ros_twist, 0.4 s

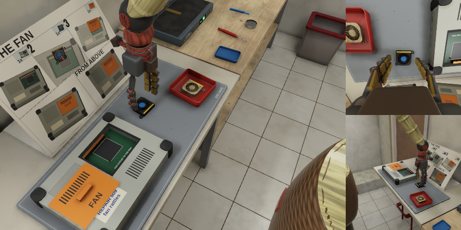R 672 -79 62, 0 0 -100, -1 100 0, 74. Camera 287 381 707, 32 -54 -78, -84 -54 3

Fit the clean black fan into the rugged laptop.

twist: {linear: {x: 0.003, y: -0.002, z: -0.054}, angular: {x: 0.02, y: 0.00, z: 0.03}}
gripper: {position: 0.068}
